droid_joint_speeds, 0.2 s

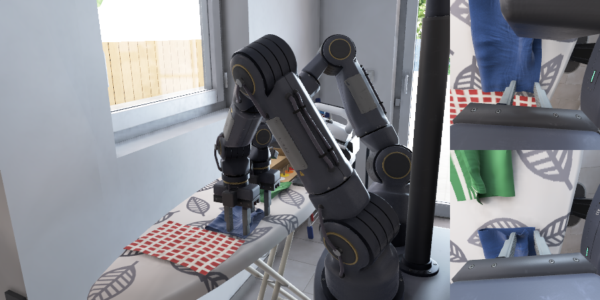R joints -20 31 9 111 -29 51 -40, 386 -57 935, 0 0 -100, -100 -1 0, 37. L joints -19 30 8 112 -28 51 -43, 387 71 936, 0 0 -100, -100 0 0, 37. Torso joints 511. Base. Camera -66 877 1399, 49 -83 -26, -86 -50 -5

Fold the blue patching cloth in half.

[0.00, -0.02, 0.02, 0.01, 0.02, 0.02, 0.00, 0.62, -0.01, -0.01, 0.00, 0.04, -0.01, -0.02, 0.03, 0.62, 0.000, 0.000, 0.000, 0.00]
